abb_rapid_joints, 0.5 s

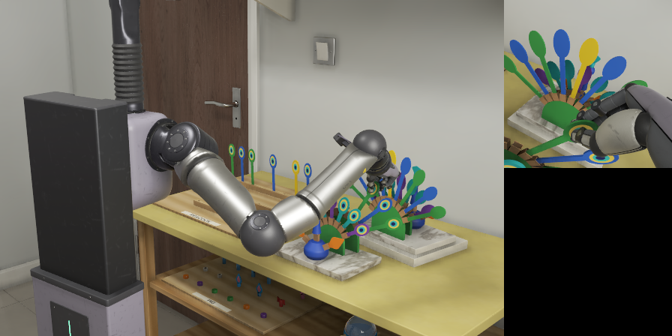R joints 144 124 67 107 -90 -75 16, 376 -455 190, 25 44 -86, 93 -35 9, 0, tips 12 35 104, 20 43 105, 5 44 106, -9 36 47. Torso joints 731. Base. Camera -983 -1111 660, 77 57 -27, 59 -80 -1
MoveAbsJ [144.3,124.0,67.3,106.8,-90.1,-74.6,15.7], vmax, fine, tool0;
g_MoveTo 0.0;
Set_thumb [12.3,34.8,103.9];
Set_index [20.3,42.9,105.4];
Set_middle [5.1,43.9,105.6];
Set_ring [-9.0,36.4,47.2];
Set_torso [731.1];
Set_base [0.0,0.0,0.0];

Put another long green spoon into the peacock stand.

MoveAbsJ [144.5,122.4,69.0,105.7,-89.2,-76.0,16.0], vmax, fine, tool0;
g_MoveTo 4.3;
Set_thumb [12.5,29.8,104.5];
Set_index [20.4,47.6,105.7];
Set_middle [5.4,48.7,106.0];
Set_ring [-9.0,36.5,47.2];
